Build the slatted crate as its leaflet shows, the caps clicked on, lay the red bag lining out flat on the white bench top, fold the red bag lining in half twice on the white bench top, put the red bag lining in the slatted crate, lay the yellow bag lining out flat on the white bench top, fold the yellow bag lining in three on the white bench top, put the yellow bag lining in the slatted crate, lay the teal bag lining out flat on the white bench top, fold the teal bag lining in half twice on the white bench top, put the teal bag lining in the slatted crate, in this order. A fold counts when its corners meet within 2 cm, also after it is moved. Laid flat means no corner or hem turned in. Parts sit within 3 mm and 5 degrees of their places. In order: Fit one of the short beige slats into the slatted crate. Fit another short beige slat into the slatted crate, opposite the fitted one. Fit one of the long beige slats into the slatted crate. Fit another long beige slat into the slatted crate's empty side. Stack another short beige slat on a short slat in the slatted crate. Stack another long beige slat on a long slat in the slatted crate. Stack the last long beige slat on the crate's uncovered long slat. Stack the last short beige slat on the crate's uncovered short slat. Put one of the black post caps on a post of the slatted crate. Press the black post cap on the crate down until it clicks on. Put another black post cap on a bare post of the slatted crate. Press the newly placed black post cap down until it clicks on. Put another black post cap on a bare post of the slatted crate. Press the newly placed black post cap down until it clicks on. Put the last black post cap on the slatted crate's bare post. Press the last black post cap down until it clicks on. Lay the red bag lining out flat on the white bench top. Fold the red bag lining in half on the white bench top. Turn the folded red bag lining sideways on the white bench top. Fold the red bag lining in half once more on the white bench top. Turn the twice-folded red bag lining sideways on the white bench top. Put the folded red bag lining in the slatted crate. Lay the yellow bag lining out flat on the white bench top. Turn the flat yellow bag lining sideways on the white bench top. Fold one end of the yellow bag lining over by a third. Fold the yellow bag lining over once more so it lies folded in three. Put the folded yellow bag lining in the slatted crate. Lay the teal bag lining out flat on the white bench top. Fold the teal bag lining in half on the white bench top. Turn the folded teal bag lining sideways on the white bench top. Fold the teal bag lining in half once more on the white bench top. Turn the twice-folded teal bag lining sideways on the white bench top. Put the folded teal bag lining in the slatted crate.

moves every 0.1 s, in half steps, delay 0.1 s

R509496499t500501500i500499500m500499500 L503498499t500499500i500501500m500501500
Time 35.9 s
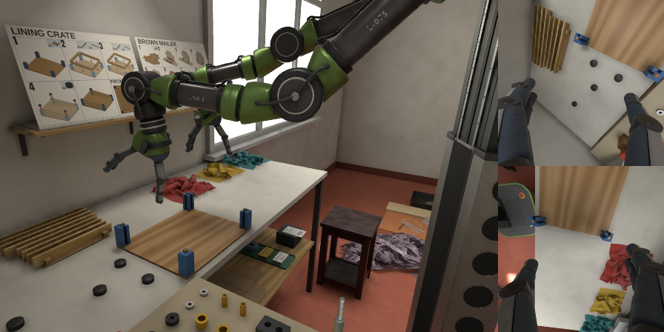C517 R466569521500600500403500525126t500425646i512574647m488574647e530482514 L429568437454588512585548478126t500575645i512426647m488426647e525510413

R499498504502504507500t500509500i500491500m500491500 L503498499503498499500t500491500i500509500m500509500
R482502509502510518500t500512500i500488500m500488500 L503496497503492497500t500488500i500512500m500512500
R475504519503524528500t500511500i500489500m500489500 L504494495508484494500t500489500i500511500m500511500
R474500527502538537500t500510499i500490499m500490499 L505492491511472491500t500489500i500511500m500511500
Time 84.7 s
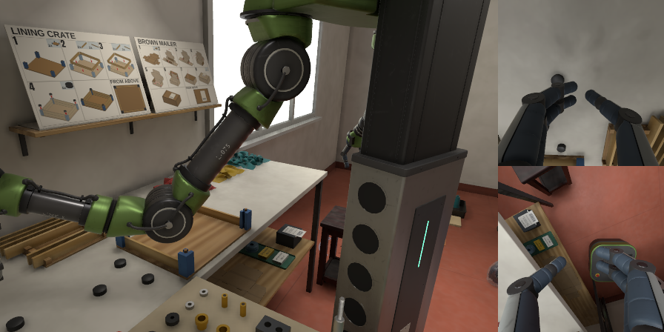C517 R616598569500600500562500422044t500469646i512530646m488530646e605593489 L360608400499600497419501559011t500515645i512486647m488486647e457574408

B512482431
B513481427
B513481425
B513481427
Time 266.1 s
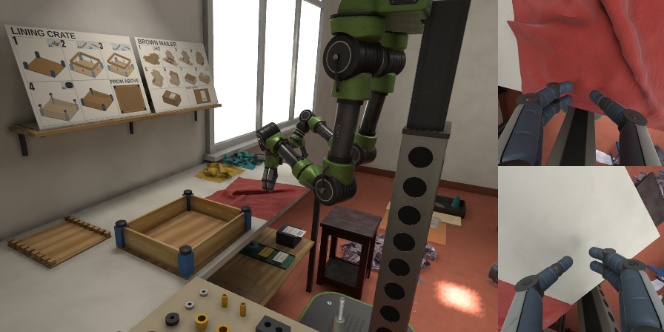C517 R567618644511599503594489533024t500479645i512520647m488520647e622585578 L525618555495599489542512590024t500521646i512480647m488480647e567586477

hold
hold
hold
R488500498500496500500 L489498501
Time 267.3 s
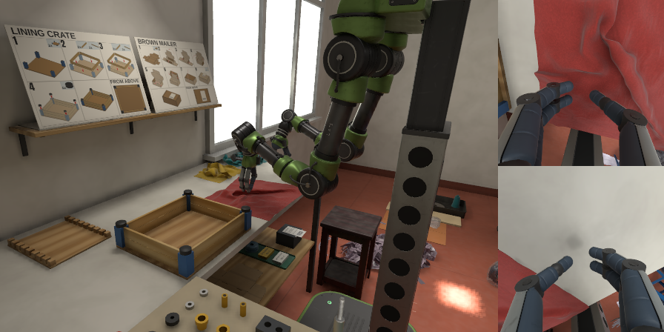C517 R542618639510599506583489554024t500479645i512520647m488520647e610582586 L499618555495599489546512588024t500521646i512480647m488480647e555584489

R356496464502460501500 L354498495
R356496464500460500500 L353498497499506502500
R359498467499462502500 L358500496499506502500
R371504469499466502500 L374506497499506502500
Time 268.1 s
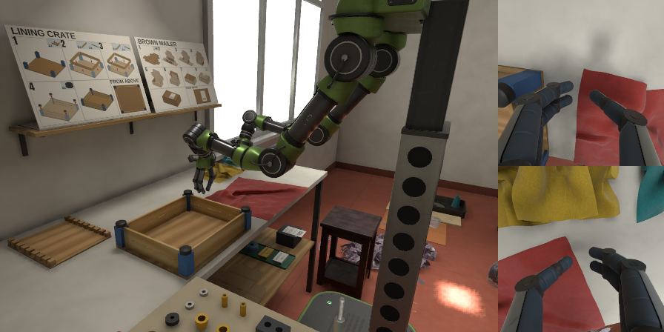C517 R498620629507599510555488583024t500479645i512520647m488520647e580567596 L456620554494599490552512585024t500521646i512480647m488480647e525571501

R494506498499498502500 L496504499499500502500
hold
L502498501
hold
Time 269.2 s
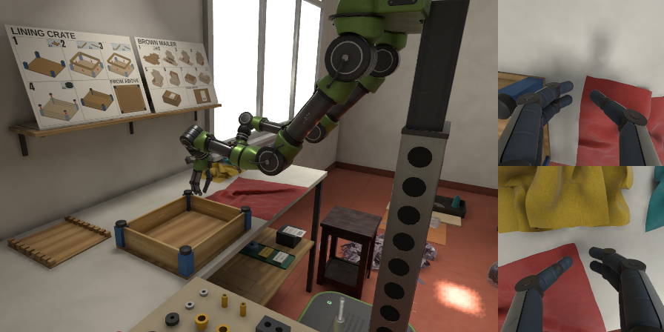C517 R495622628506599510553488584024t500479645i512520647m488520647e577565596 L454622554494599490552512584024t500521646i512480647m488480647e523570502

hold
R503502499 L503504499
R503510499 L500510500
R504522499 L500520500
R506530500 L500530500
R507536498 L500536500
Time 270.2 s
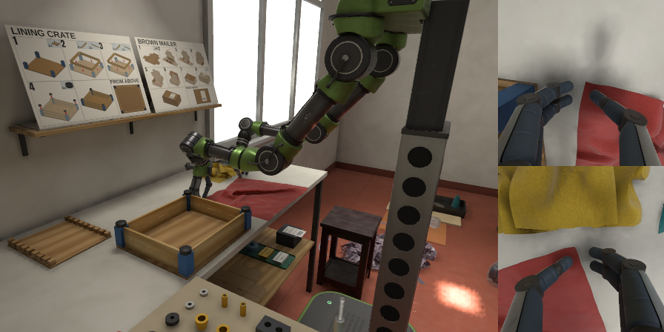C517 R496629628506599510553488584024t500479645i512520647m488520647e578566596 L453629554494599490552512584024t500521646i512480647m488480647e523570502

L503502499
hold
hold
R504502506 L500502500
R509504516t500499501 L497504501
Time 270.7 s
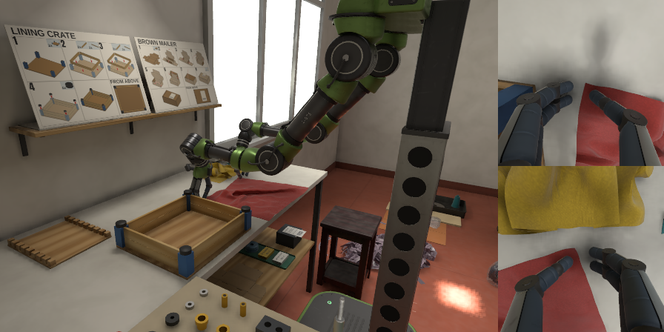C517 R496630628506599510553488584024t500479645i512520647m488520647e578566596 L453630554494599490552512584023t500521645i512480647m488480647e523570502

R518504536 L493504502
R524504553 L488504504
R531506565 L484504505
R532506574t500499500 L480504508
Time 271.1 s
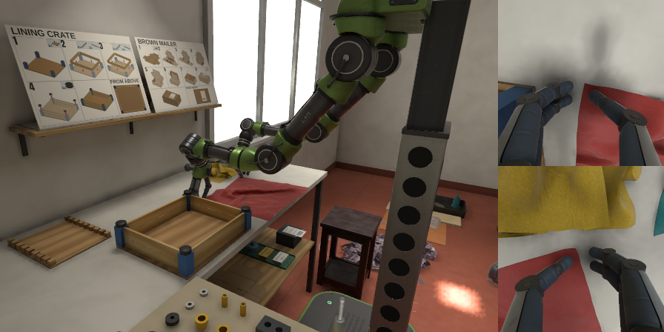C517 R498630634506599510553488584024t500479646i512520647m488520647e578565599 L452630555494599490552512584023t500520645i512480647m488480647e521568503

R526506572 L475502513t500502501
R515504568 L469502517
R505504554 L469502517t500503501
R497504539 L474502514
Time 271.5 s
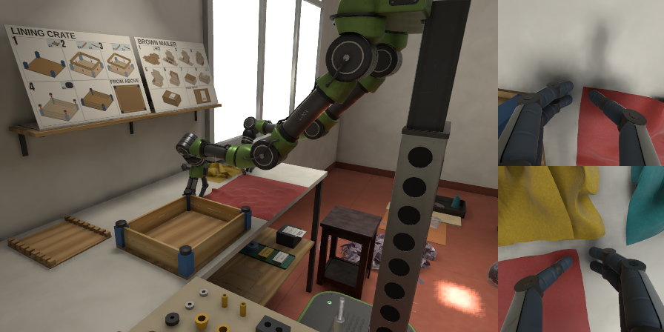C517 R501630644506599510553489584025t500479645i512520647m488520647e578562604 L449630557494599490552512584022t500520645i512480647m488480647e518565504

R497504522 L482502509t500503501
hold
Rt500499501 Lt500504502
hold
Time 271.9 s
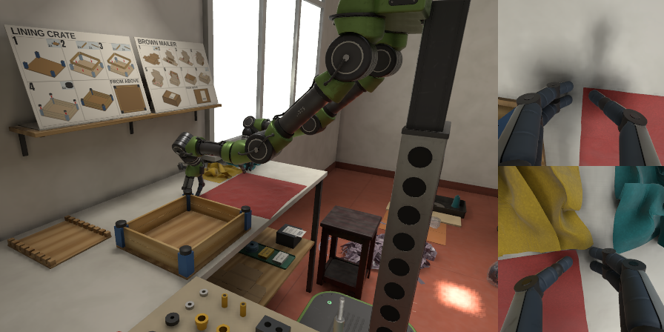C517 R501630649506599510553489584024t500479645i512520647m488520647e576559607 L445630559494599490552512584023t500520645i512480647m488480647e514561507

hold
hold
R502498501 L502498501
R500488500 L502488501
R501464498 L504464501
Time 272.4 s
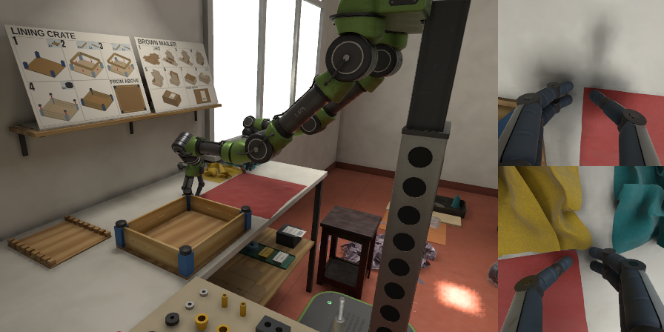C517 R501630649506599510553488584025t500478646i512520647m488520647e576559607 L445629559494599490552512584024t500521646i512480647m488480647e514561507

R502438494502498501500 L506440500499502502500t500501500
R513418481501492503500t500501500 L519418494503510503500t500498499
R526412467504482506500 L536414482504518506500
R544426445507470511500 L559426469507532511500t500498499
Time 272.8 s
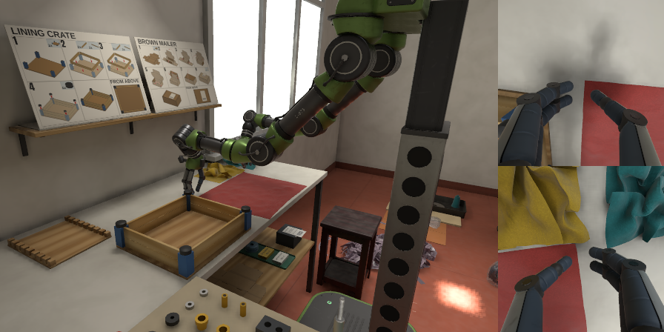C517 R502618647504599511550488586025t500478646i512520647m488520647e579563605 L447618558492599491556512582025t500522646i512480647m488480647e517565505

R559446427510460514500t500497500i500504500m500504500 L578448457509542516500t500502500i500496500m500496500
R568470418511454517500t500488500i500512500m500512500 L588470452509548518500t500511500i500488500m500488500
R568486418512454515500t500484500i500515500m500515500 L586486451509546518500t500515500i500484500m500484500
R555496430509460511500 L570494462506536515500
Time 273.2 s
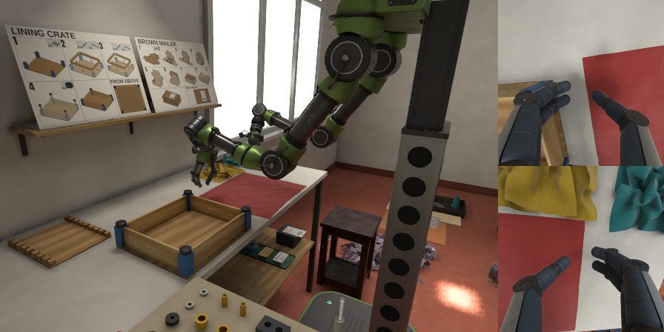C517 R511611635492598517529486594042t500470646i512529647m488529647e590574594 L459611551481598500573514567041t500530646i512471647m488471647e530575497

R540500450508472507500 L549498472503526510500
R522500472503484503500 L526500486
hold
R504500495500498500500 L505500497500502500500
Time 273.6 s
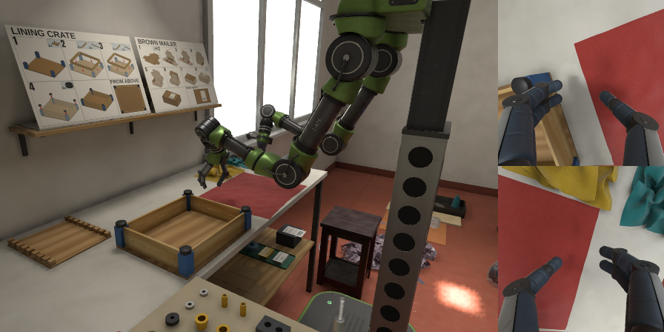C517 R516611629487597519518483597056t500463646i512535647m488535647e596577590 L465611548477597504579517559055t500537646i512464647m488464647e536578494

hold
hold
hold
R502494501 L502496501
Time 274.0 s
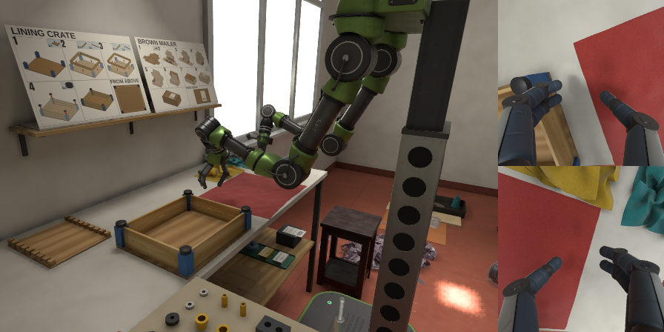C517 R516612629487597519518483597056t500463646i512535647m488535647e596578589 L466611548477597504579517558055t500537646i512464647m488464647e537578494

R500486500e497486503 L500488500e497486503
R500472500e497472501 L500474500e497472501
R501456498e497456501 L503456499e497456501
R503442499e497448501 L503442499e497448503
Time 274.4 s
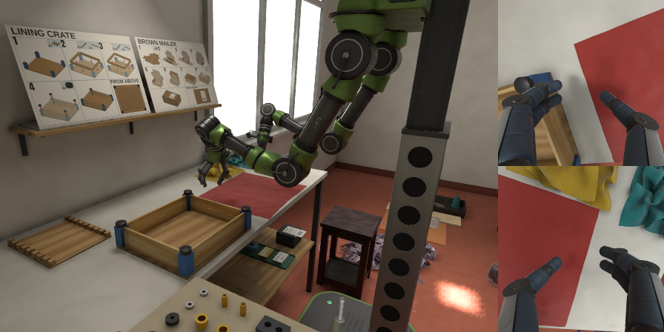C517 R516608629487597519518483597056t500463646i512535647m488535647e596574589 L465608548477597504579517558055t500537646i512464647m488464647e536575494

R503436499e497444503 L503434499e495444503
R503434499e497444503 L503434499e495442503
R502438501e497442503 L503438499e495442503
R502442501e497442501 L501442498e497442501
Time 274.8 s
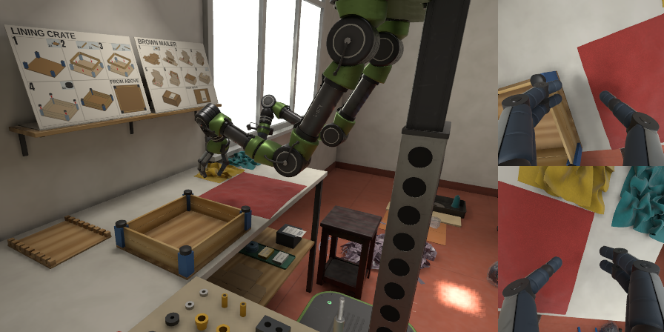C517 R516599629487597519518483597056t500463646i512535647m488535647e596568590 L466599548477597504579517558055t500537646i512464647m488464647e536568494

R503444499e497442501 L501444498e497442501
R503444499e497442501 L501444498e497442501
R501442498e497442501 L503442499e497442501
R501444498e497442501 L503444499e497442501
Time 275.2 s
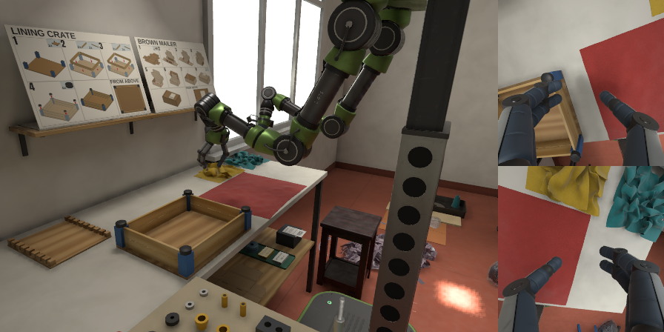C517 R516589629487597519518483597056t500463646i512535647m488535647e596558590 L465589548477597504579517558055t500537646i512464647m488464647e536559494

R501442498e497442501 L502442501e497442501
R503444499e497442501 L502444501e497442501
R503442499e497442501 L502442501e497442501
R503448499e499444502 L503448499e499444502
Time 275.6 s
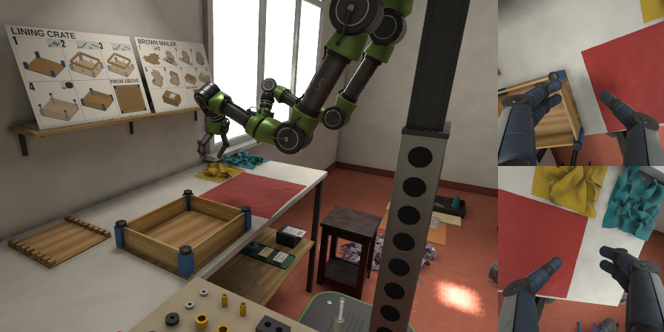C517 R516580629487597519518483597056t500463646i512535647m488535647e596549590 L465580548477597504579517559055t500537646i512464647m488464647e536550494

R503460499e500448500 L503460499e500448500
R503476499e500464500 L503476499e500464500
hold
hold
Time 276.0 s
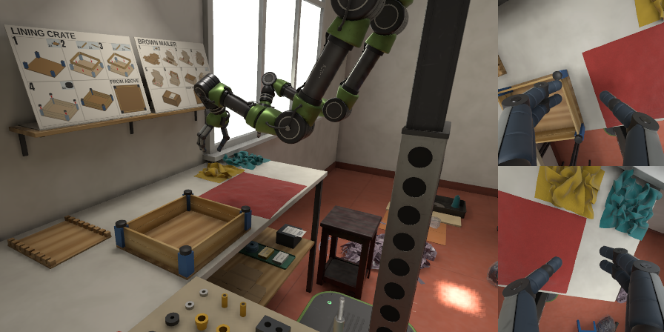C517 R516574629487597519518483597056t500463646i512535647m488535647e596540589 L466574548477597504579517559055t500537646i512464647m488464647e537541494

hold
R508502494501494503500 L508502496501506503500
R518510489504488506500 L520508492502512507500
R539524477509478510500 L542522481504522514500
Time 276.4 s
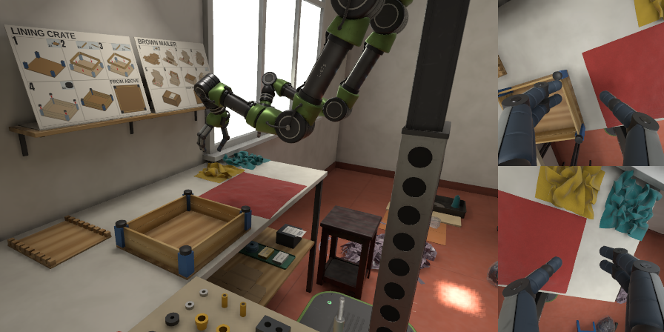C517 R517575628485597520515483597056t500463646i512535647m488535647e598541588 L466575548476597505581517557055t500537646i512464647m488464647e538541493

R562536468515466511500 L565536471504534520500
R585552455523454514500 L588552458502546526500
R605564445529442514500 L608564450500558530500
R616572438535438514500 L618572445499562535500
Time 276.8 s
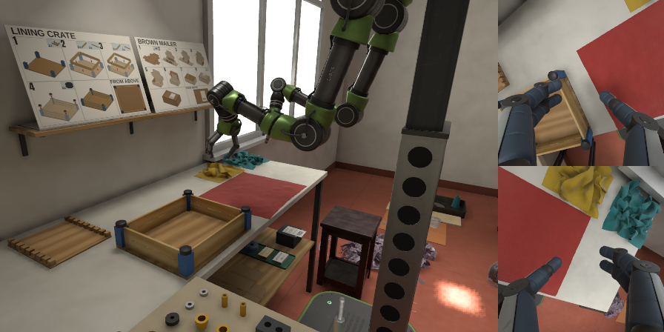C517 R526581623475594524499475597056t500463646i512535647m488535647e607545582 L476581544467594512587526541055t500537646i512464647m488464647e548545488

R619574435538436513500 L622574444495564539500
R617576434542438514500 L622574444493562544500
R617576436544438513500 L620576444491562545500
R617576436549440512500 L620576444490560547500
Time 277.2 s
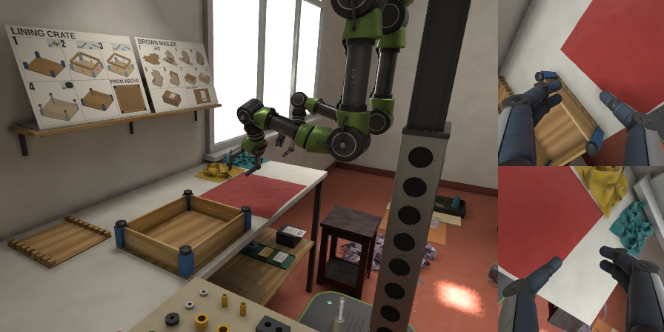C517 R545593613458585532469453583056t500463646i512535647m488535647e632548566 L495593535453585524588547508055t500537646i512464647m488464647e573548473

R616576438550442509500 L620578446488558549500
R608582442550448509500 L613580448486552548500
R596588446546456507500 L601588452486544546500
R577600459538466507500 L581598462490534537500
